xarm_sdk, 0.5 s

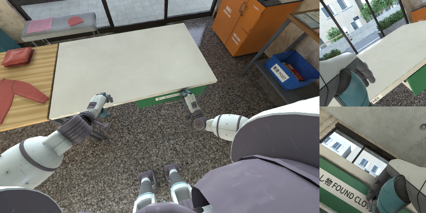R 526 -300 747, 87 7 -49, 49 5 87, 0, tips 21 45 152, 31 60 152, 7 56 150. L 468 178 892, 26 -13 -96, -94 18 -28, 56, tips 21 -20 153, 30 -96 155, 6 -97 154. Base. Head -15 64. Camera 107 -16 1512, 43 -11 -90, -26 -97 0
right.set_servo_cartesian([525.6, -300.4, 746.8, 119.5, 0.3, 94.8])
right.set_gripper_position(0)
right.move_thumb(21.2, 45.3, 151.7)
right.move_index(30.6, 59.7, 151.9)
right.move_middle(6.7, 55.8, 150.0)
left.set_servo_cartesian([468.1, 178.5, 891.5, -163.8, -4.2, -102.2])
left.set_gripper_position(403)
left.move_thumb(21.3, -19.7, 153.1)
left.move_index(29.5, -96.3, 154.5)
left.move_middle(5.8, -96.8, 154.5)
base.move(0.0, 0.0, 0.0)
head.move(-15.1, 63.9)

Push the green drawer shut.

right.set_servo_cartesian([523.1, -301.3, 747.0, 120.3, -0.1, 95.0])
right.set_gripper_position(352)
right.move_thumb(20.2, 12.2, 153.9)
right.move_index(33.1, 102.2, 158.3)
right.move_middle(5.2, 96.2, 157.4)
left.set_servo_cartesian([466.1, 179.7, 890.9, -163.9, -4.2, -102.2])
left.set_gripper_position(507)
left.move_thumb(21.3, -10.9, 153.1)
left.move_index(29.5, -105.1, 154.5)
left.move_middle(5.8, -105.5, 154.5)
base.move(0.1, 0.0, 0.0)
head.move(-15.0, 63.8)
